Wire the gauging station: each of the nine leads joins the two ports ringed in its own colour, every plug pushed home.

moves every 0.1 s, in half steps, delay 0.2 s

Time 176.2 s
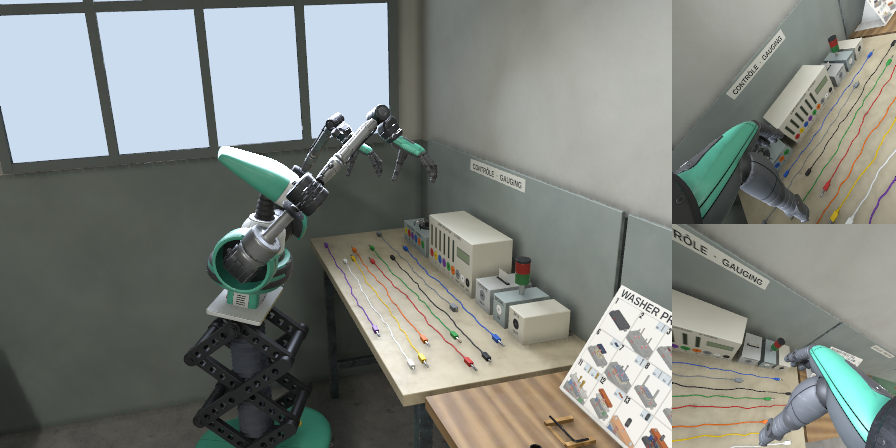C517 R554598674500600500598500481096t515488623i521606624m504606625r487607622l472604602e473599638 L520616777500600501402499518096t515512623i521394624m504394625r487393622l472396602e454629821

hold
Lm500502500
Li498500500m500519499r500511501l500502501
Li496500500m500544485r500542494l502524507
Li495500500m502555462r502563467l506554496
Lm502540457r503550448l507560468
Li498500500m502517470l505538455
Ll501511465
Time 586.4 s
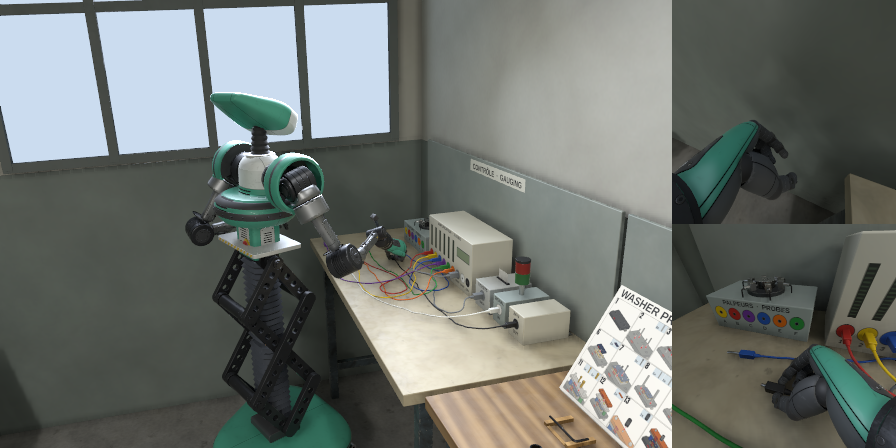C517 R549709793489582557598499520003t515533624i516560626m507543574r490540566l479539559e497668682 L431687846538581545578499437013t515473625i515434625m506457574r490460566l478461560e358664770

Rt502523491i504478490m500500497r500500497
Rt502524490i504478489m500500497l501500497
Rt503524490i504477490m500500497r500500497
Rm500500497r500500497l501501498
Rm500500497r500500497l500501498
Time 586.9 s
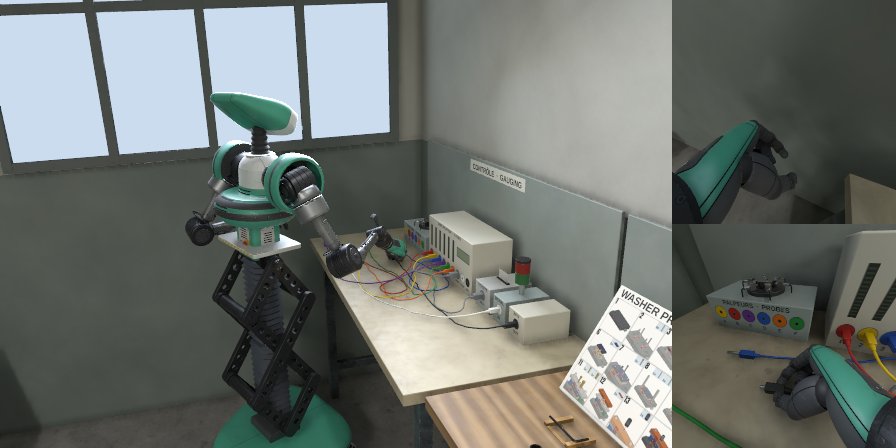C517 R549709793489582557598499520000t514535624i519558625m507543571r490540563l479539557e497668682 L431687847538581545578499437013t515473625i515434625m506457574r490460566l478461560e358664770

Ri504476489m500500497r500500497l500500498
Rm500500497l500500498
R500490500m500500497r500501497l500501498
R500474500
R502450496500504500500t505523491m500501498l500501498
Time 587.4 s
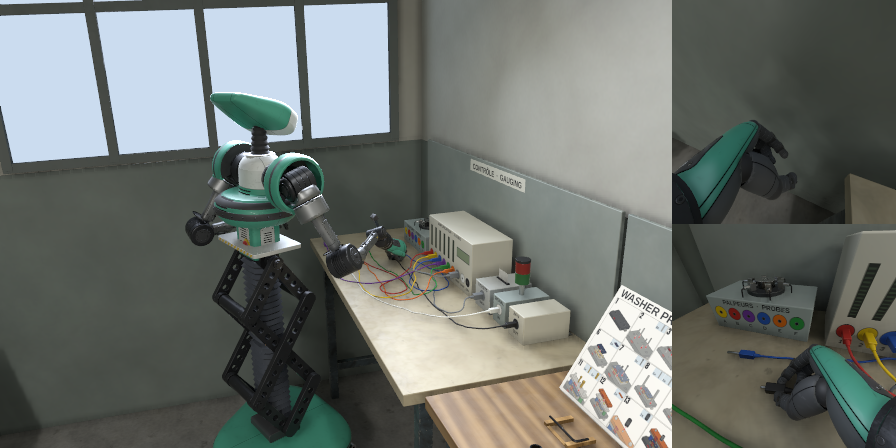C517 R549708793489582557598500520000t514536623i518558625m507543566r490541558l479540553e497668681 L431687846538581545578499437013t515473625i515434625m506457574r490460566l478461560e358664770

R503430492500510500500m500501498r499501499
R508430472500520500500
R515448444500530500500
R521470424500536500500t505523491m500501499r500501499e479504460
R526484414500538500500e476502457
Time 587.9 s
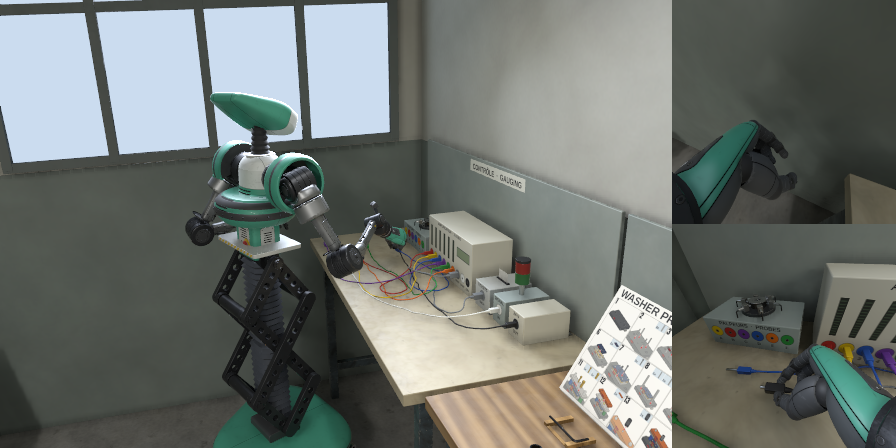C517 R551694787497581558600499507001t514536624i518558625m507544563r490542557l478541551e496668678 L431687847538581545578499437013t515473625i515434625m506457574r490460566l478461560e358664770

R526490411500540500500e474504461
R526492411500540500500e473504465
R526494414499540498500e474502470
R526492414499540498500
R525492412500540500500
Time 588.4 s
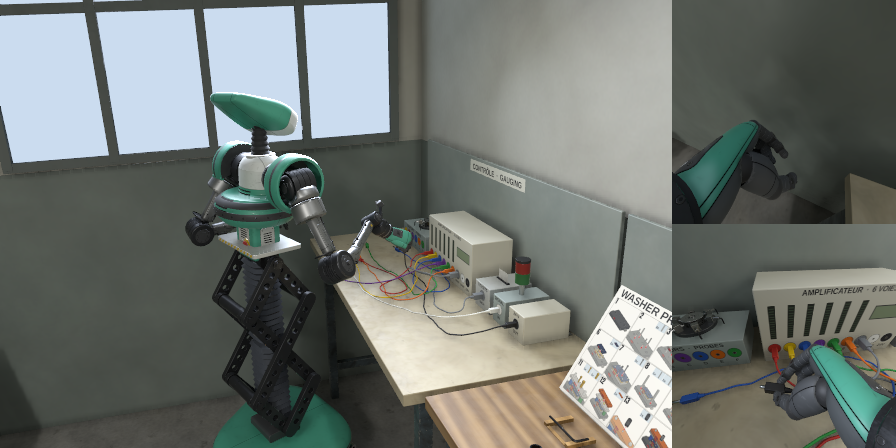C517 R558690765517581556596499472001t515536624i518558625m507545562r490543556l478541551e490668668 L431687846538581545577499437013t515473625i515434625m506457574r490460566l478461560e358664770

R525492412500540500500t506523491
R528492413498540501500e484500482
R529494414498540501500
R527492416500538500500
R525492415500538500500
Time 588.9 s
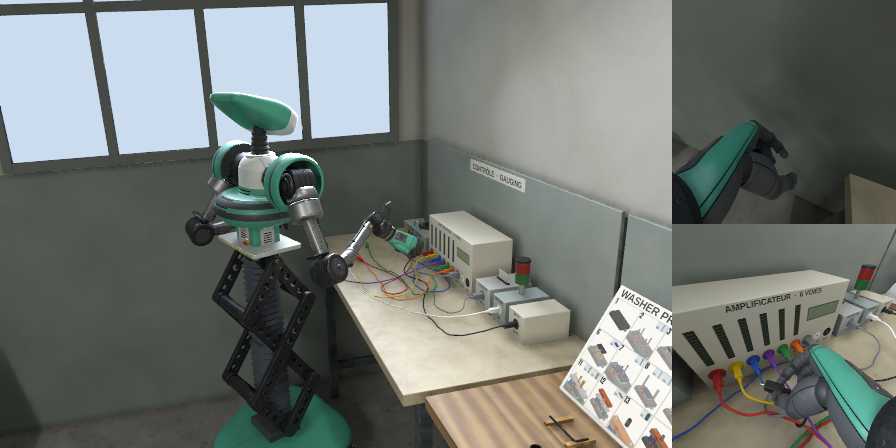C517 R566688741535581547580499440001t518535624i518558625m507545562r490543556l478541551e484668663 L431687846538581545577499437013t515473625i515434625m506457574r490460566l478461560e358664770

R526492414500540500500e492500494
R527492416497540500500t501523491e497500497
R527490416497540500500
R527492416500540500500
R530494416500540500500e504500505
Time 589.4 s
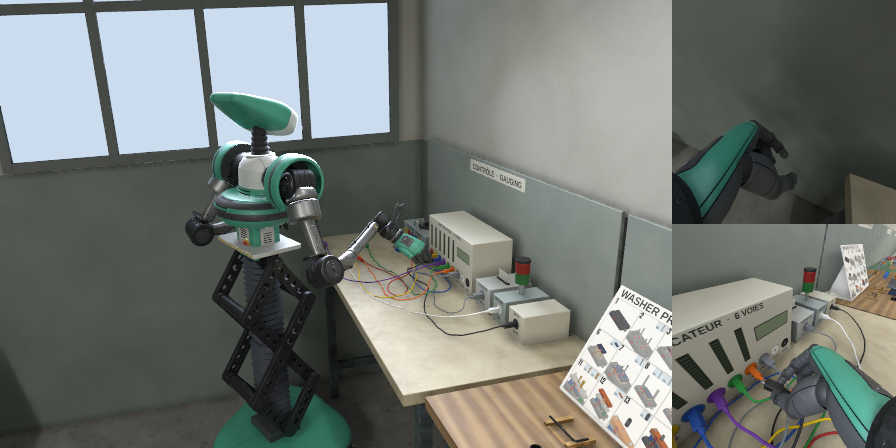C517 R573686719549581532555499416001t519535624i518558625m507545562r490543556l478541551e481669662 L431687846538581545577499437013t515473625i515434625m506457574r490460566l478461560e358664770

R533496419500540500500e512498505
R539508426499538498500
R550530438498534501500
R553544460498524501500
R549548484t500523491
